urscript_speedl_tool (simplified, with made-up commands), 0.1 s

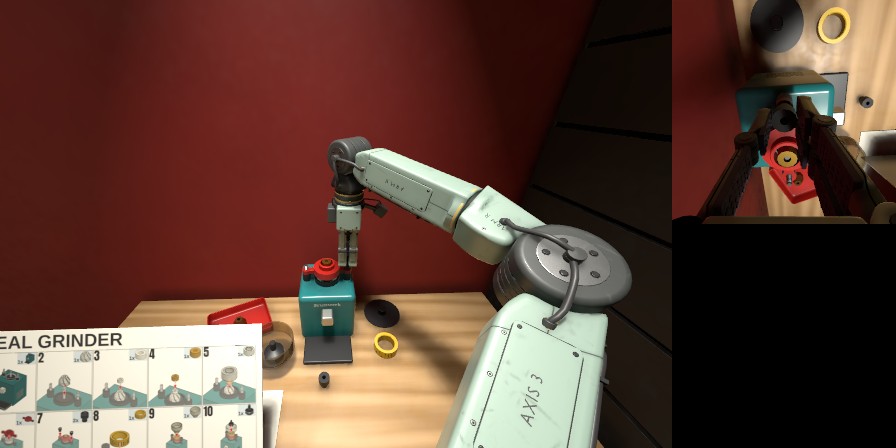R 29 355 496, 0 100 0, -3 0 -100, 24. Base. Camera 577, 0 47 88, 100 0 0

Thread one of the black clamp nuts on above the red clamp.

speedl(in_tool([0.002, 0.001, 0.004, 0.01, 0.01, -1.37]), a=5)
rq_move(175)
set_base([0.000, 0.000, 0.00])
